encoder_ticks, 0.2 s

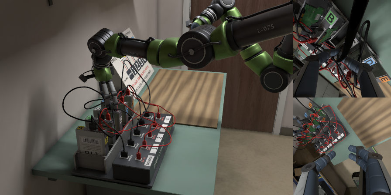R joints 22 5 137 61 -103 138, 469 -222 309, 27 27 -92, -52 -77 -38, 32, tips 0 -25 145, 12 24 147, -12 24 147. L joints -18 58 32 17 -68 146, 735 -11 178, -18 14 -97, 63 -75 -22, 11, tips 0 -1 141, 12 -15 144, -12 -42 147. Torso joints 722. Base. Camera 330 954 690, 24 -87 -43, -97 -25 -2
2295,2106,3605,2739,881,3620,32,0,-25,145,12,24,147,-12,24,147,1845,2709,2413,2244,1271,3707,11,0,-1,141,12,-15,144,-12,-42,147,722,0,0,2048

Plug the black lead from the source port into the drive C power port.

2294,2107,3603,2738,881,3620,32,0,-25,146,12,24,147,-12,24,147,1834,2587,2630,2210,1260,3720,0,0,-22,126,12,17,127,-12,-42,147,722,0,0,2048
